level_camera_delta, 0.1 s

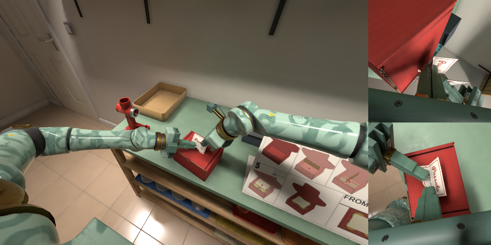R 77 432 354, -40 86 31, 62 1 78, 0. L 34 467 371, 92 36 16, 28 -89 35, 0. Base. Head 25 43. Camera 582, 0 68 74, 100 0 0

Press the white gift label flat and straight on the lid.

R487502513500500500500 L500500500500500500501 B500500500
